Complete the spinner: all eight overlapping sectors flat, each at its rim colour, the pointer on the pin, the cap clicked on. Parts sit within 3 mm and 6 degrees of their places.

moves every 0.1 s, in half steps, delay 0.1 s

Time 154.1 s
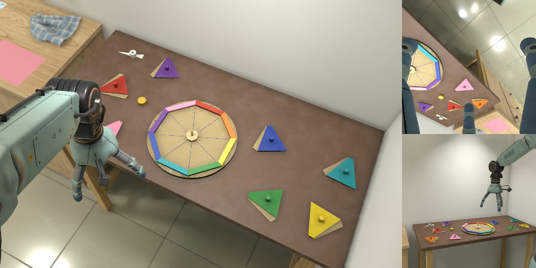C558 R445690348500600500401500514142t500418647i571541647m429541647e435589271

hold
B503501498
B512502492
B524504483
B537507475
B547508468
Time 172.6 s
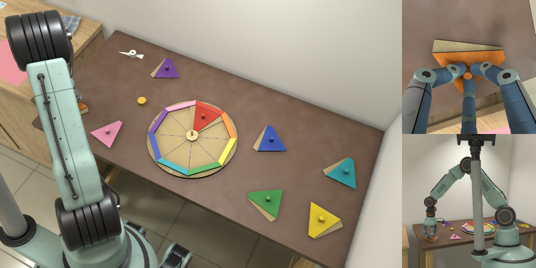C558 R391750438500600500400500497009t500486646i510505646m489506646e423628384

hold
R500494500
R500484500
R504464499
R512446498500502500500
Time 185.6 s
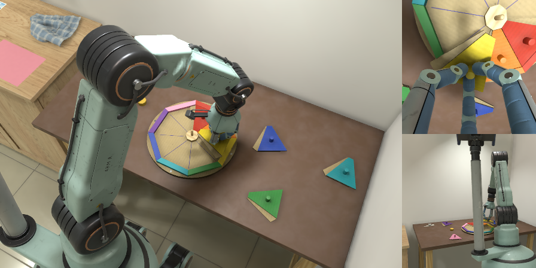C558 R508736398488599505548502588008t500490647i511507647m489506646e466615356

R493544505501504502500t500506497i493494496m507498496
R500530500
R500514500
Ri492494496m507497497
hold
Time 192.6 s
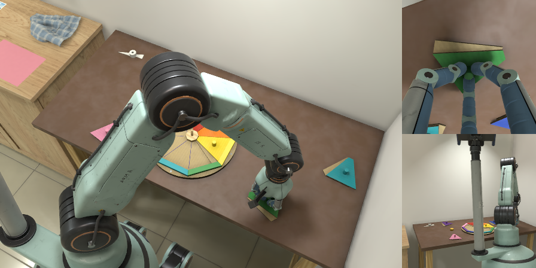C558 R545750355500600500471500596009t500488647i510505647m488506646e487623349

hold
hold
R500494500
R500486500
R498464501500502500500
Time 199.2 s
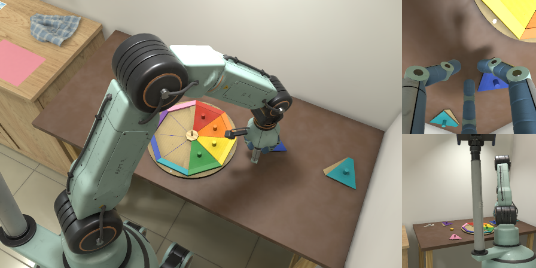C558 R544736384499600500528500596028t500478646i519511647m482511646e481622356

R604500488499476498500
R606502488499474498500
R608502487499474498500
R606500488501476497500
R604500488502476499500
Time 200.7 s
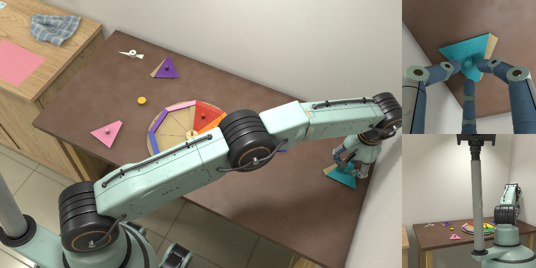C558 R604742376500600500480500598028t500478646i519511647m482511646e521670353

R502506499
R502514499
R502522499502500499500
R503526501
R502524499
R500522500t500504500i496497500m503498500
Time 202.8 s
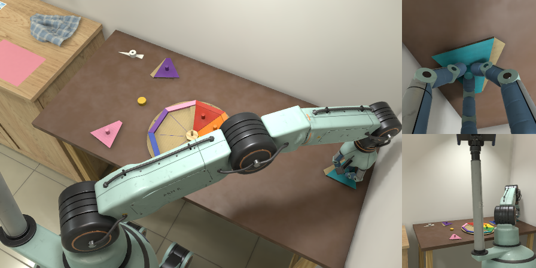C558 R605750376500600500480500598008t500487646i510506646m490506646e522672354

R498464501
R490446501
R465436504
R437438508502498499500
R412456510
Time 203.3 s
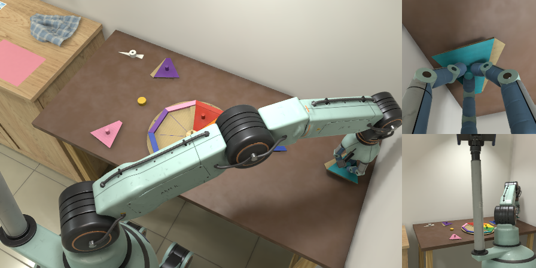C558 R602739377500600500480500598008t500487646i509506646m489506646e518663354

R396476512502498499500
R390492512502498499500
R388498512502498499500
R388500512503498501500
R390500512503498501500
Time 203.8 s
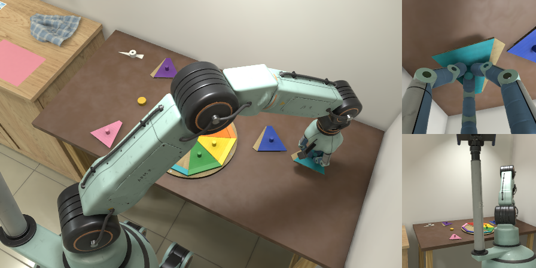C558 R571733381503600503477498597008t500487646i509506646m489506646e493630355

R390500512503498501500
R387500511502498499500
R390500512502498499500
R390500512503498501500
R390500512503498501500
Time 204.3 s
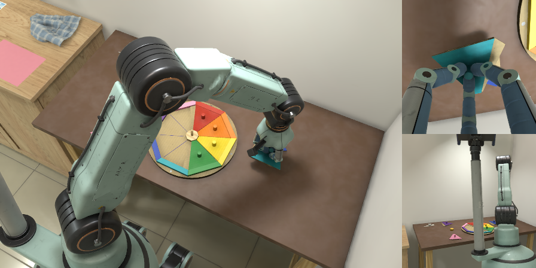C558 R544733384505600505476496597008t500487646i509506646m489506646e477619354

R390500512502498499500
R390498514502498499500
R388498514504498501500
R390500514504498501500
R391500511502498499500i492494495m508496496
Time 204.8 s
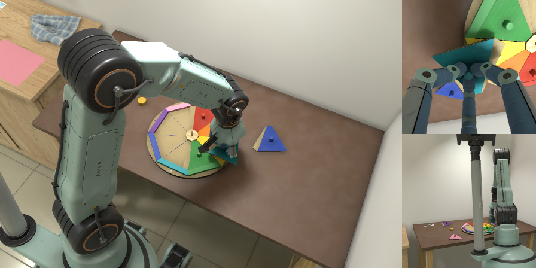C558 R514733388506599508474494596008t500487646i509506646m489506646e458610349

R394500512502498499500
R394502512503498501500
R415516511503498501500
R437530508
R468540505
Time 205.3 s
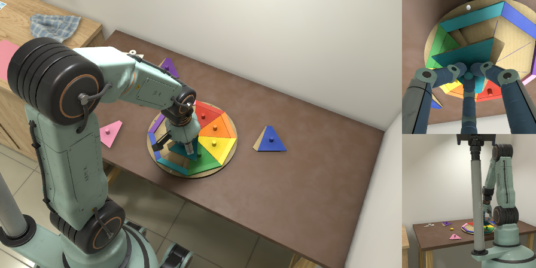C558 R485735391508599510472492596008t500487646i510506646m490506646e446607341

R488542502
R498530501
R500514500
R500506500
hold
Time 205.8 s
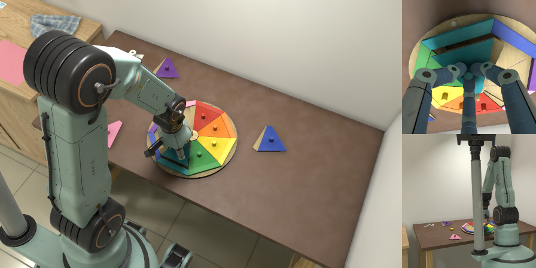C558 R482743392507599510472492596008t500487646i510506646m490506646e450608347

hold
hold
R500502500501500502500
R503506501501502504500
R503510501
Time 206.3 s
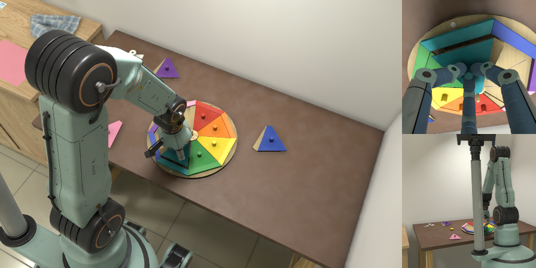C558 R482743392506599511473491596008t500487646i510506646m490506646e450608347

R500510500
R499510496
R501508496
R501506496498500501500
R499504498494500502500
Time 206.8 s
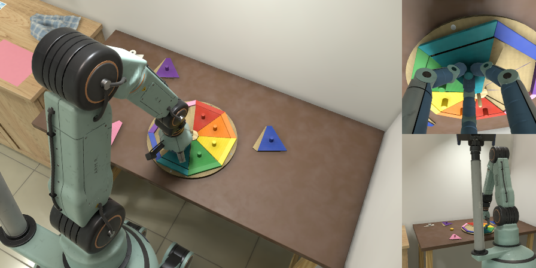C558 R482746391505599510473491596008t500487646i510506646m490506646e452609349

R500504500491500505500
R503506501487500507500
R503506503487500507500
R501504504489500506500
R501502502492500503500
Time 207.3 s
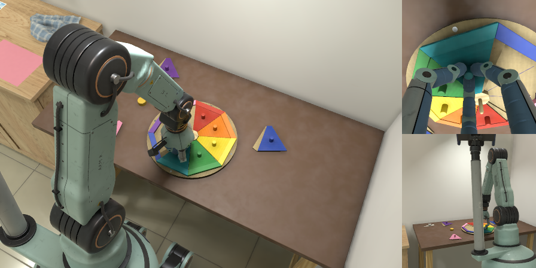C558 R482747391500600502474499596008t500487646i510506646m490506646e454611353

hold
hold
R500502500t500505498i494495497m505496498
Rt500502499i498498499m502499499
Rt500499500i501501500m499501500
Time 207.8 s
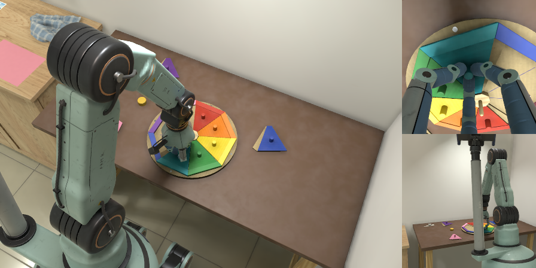C558 R482748391499600499474501596009t500487646i510506646m489506646e455612354

Rt500497500i503502500m497502500
Rt500495500i504503500m496503500
Rt500492500i509505500m493504500
Rt500494500i507504500m495503500
hold
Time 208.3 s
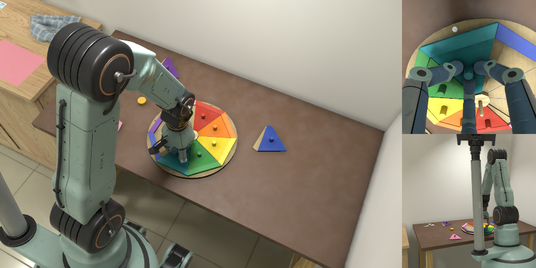C558 R482748391499600499474501596022t500480646i516509646m484510646e455612355

hold
R500494500
R502484499
R504466501500498500500i500499500
R510452503500496500500
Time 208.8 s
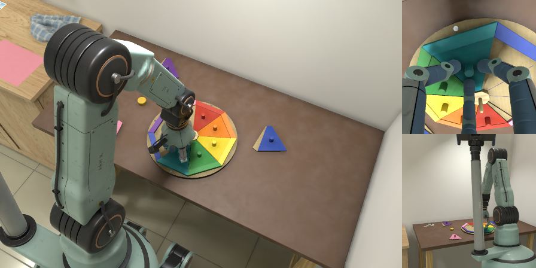C558 R483745391499600499474501596027t500478646i519511646m482511646e455611353

R528454507500488500500
R551468512500478500500
R573484514500468500500
R584494517500464500500
R589500517500462500500
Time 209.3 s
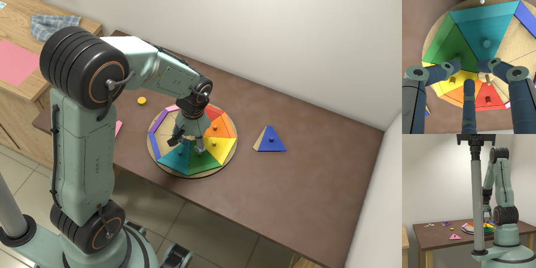C558 R495736394499600499455500590027t500478646i519510646m482511646e454610350

R589500517500460500500
R589500517502460499500
R589502517501462497500
R589502517499460498500
R587500518499460498500
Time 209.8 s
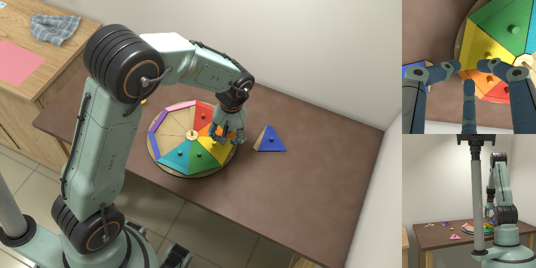C558 R522736399499600499424499565027t500478646i519510646m482511646e470618359

R590500519501460497500
R589502517502462499500
R588506515502462499500
R584512517501464497500
R567520514501470497500
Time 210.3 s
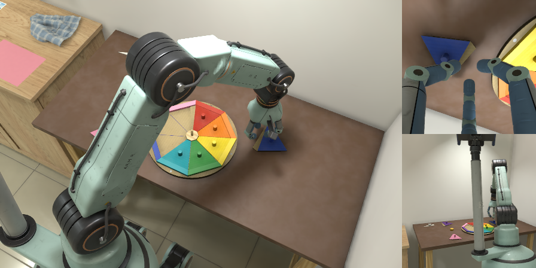C558 R544737403499600500407499536027t500478646i519510646m482511646e482626364

R548528510501478497500
R527522505501488497500
R510512503
hold
R500502500500500500500
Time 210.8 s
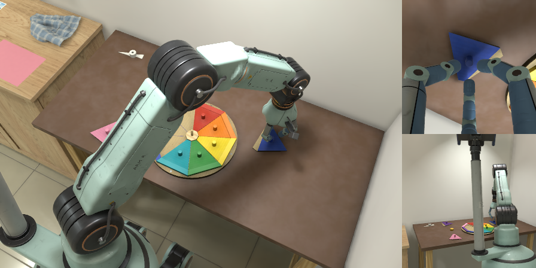C558 R553742405500600500403500523027t500478646i519510646m482511646e490634367

hold
hold
R498506501
R498512501
R498520501
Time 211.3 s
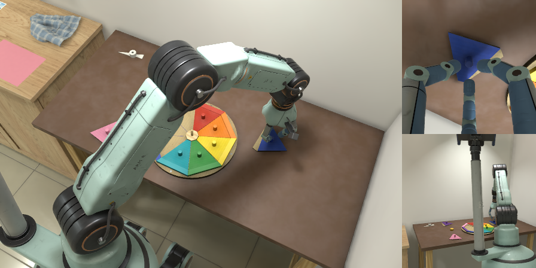C558 R553743405500600500403500523027t500478646i519510646m482511646e490634367

R498526501
R500526500
R499522498t500504500i496498500m503498500
R499516498
R500510500i496498500
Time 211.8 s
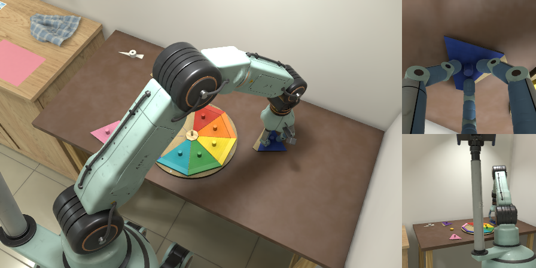C558 R553749405500600500403500523024t500480646i518510647m483510646e492636368

Rt500504500i496498500m503498500
Ri496498500m503498500
R500500500t500504501i496498500m503498501
Rt500504501i496498500m503498501
Rt500504500i496498500m504498500
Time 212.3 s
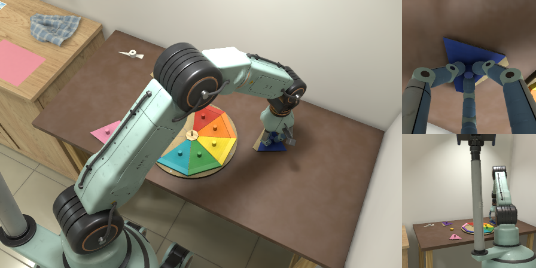C558 R553750405500600500403500523012t500486647i512507647m487507647e492637368

Rt500506500i495497500m505497500
Rt500502499i498499499m502499499
Rt500505497i494496496m506496496
Rt500508495i490494493m510494493
hold
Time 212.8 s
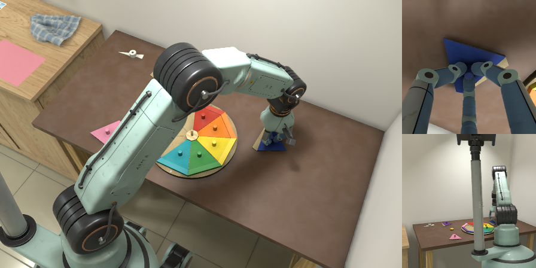C558 R553750405500600500403500523009t500488647i510506647m489507647e492637368

hold
R500494500
R500484500
R497464499
R489446500500504500500
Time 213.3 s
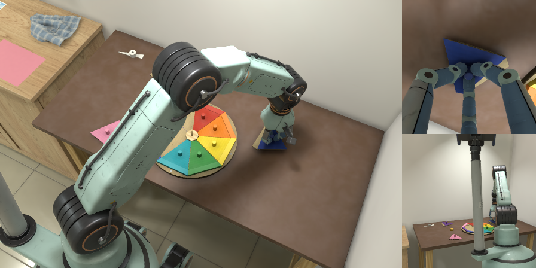C558 R553746405500600500403500523008t500488646i510506646m489506646e491635368

R468436499499516498500
R442440499501526497500
R421456499501536497500
R406474498501542497500
R401490495501544497500
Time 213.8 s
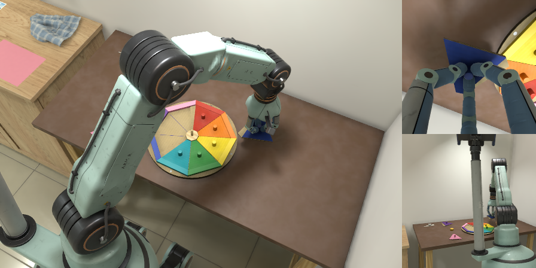C558 R539733404502600501410502544008t500488646i510506646m489506646e479625363

R399498496503546497500
R399500498503546497500
R399498498504546499500
R399498498504546499500
R397500496506546498500
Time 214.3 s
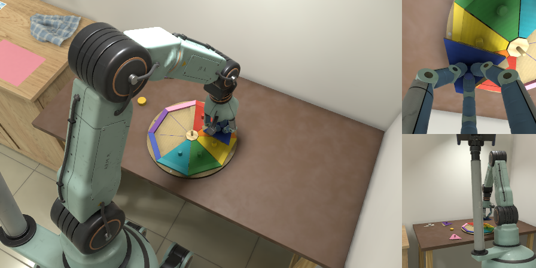C558 R511733404507600502437503578008t500488646i510506646m489506646e462614357

R399500496506546498500
R401500497506546500500
R399500498506546500500
R404504498506544500500
R422516496504536501500
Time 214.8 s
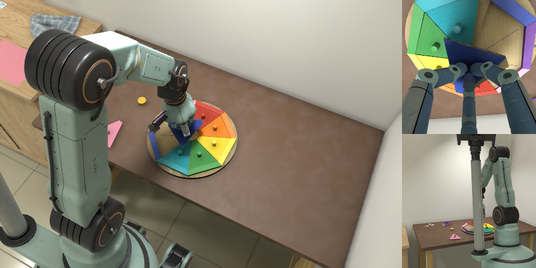C558 R483733403511599504475499597008t500488646i510506646m489506646e450609348

R444530499504526501500
R468542501503514501500
R487544500501506502500
R498532501
R502514499
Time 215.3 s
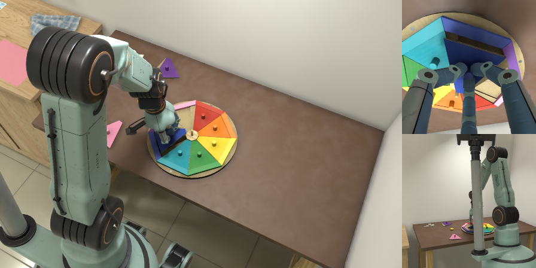C558 R473742403512599504492497600008t500488646i510506646m489506646e450610352

hold
R500500500
hold
hold
R500504500497500499500
R500510500495500498500
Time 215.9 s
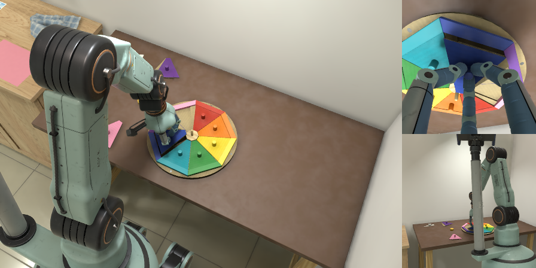C558 R473743403512599504492497600008t500488646i510506646m489506646e450610353

R501512502
R500512500
R499510498
R497506497
R497504497499500503500
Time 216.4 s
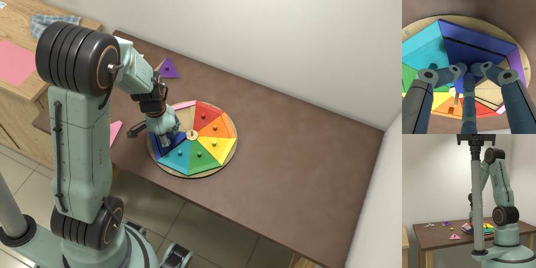C558 R473746403513599502492499600008t500488646i510506646m489506646e451611356

R499504496498500505500
R501506497497500510500
R503506501496500512500
R504506501495500515500
R504504501496500512500
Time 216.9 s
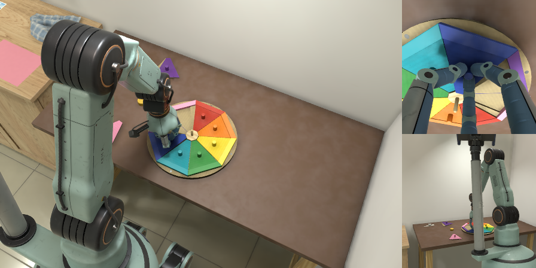C558 R473747402504600499492502600008t500488646i509506646m489506646e453613358

R503502501498500507500
hold
hold
R500502500t500506497i494495496m507495496
Rt500502499i498498499m502498499
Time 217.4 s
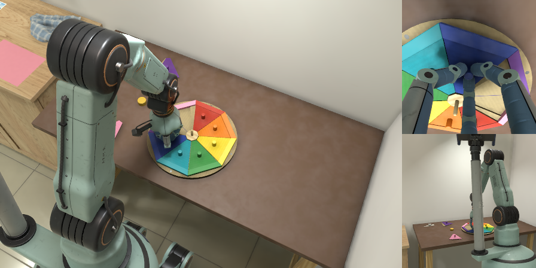C558 R473748402501600498492502600008t500488646i510506646m489506646e454613359

Rt500499500i501501500m499501500
Rt500497500i503502500m497502500
Rt500495500i504503500m496503500
Rt500491500i508505500m492504500
Rt500493500i507504500m495503500
Rt500496500i505502500
R500498500
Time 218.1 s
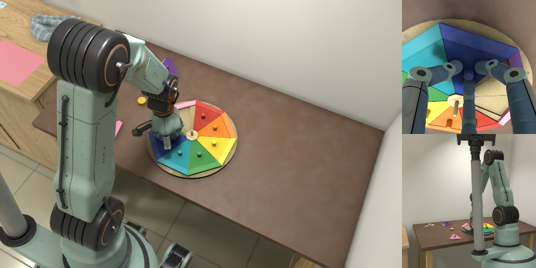C558 R473748402501600498492502600025t500479647i517510646m482510646e454613359

R500494500
R500484500
R499468504500498500500
R500452513500494500500
R498454537500482500500
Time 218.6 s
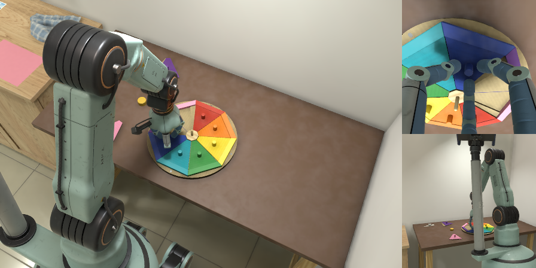C558 R473744403501600498491502600027t500478647i519511646m482511646e452612356

R496466565500468500500
R494482591500454500500
R493494605501446502500
R494500613501444502500
R494502613501444502500
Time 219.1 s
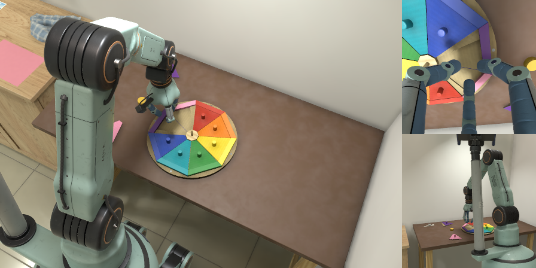C558 R472736425501600498454502589027t500478647i519511646m482511646e453617367

R493502611503444501500
R492500613503442501500
R493500611502444499500
R494502613502444499500
R493506611503444501500
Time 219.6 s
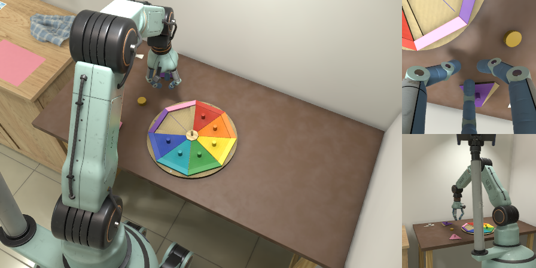C558 R471736455501600498415502553027t500478647i519511646m482511646e455630386

R493512606503446501500
R495522587503456501500
R497530563503468501500
R499522532503484501500
R500512513502494499500
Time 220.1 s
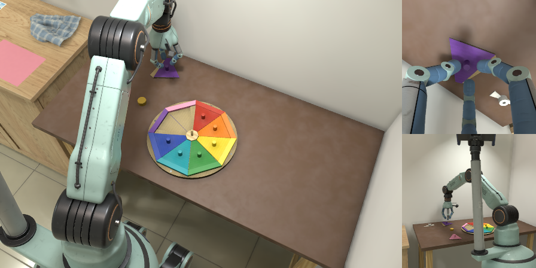C558 R470740477500600499401500517027t500478647i519511646m482511646e455645399

hold
R500502500502500499500
R500500500
hold
R500500500
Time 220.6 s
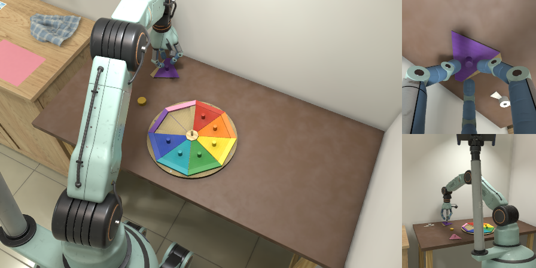C558 R470742479500600500401500514027t500478647i519511646m482511646e455647400

R500506500
R499514503
R499522503
R501526502
R500524500
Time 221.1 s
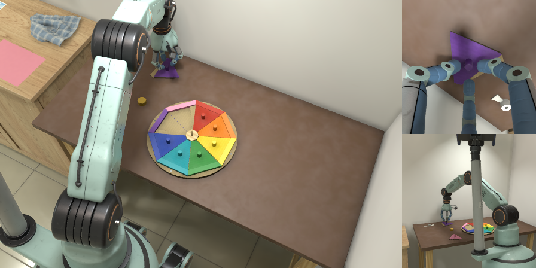C558 R469746479500600500401500514027t500478647i519511646m482511646e455648401

R500522500t500505500i496498500m504498500
R500516500
R500508500t500505500m504498500
R500502500t500505500i496498500m504497500
Rt500505500i496498500m504497500
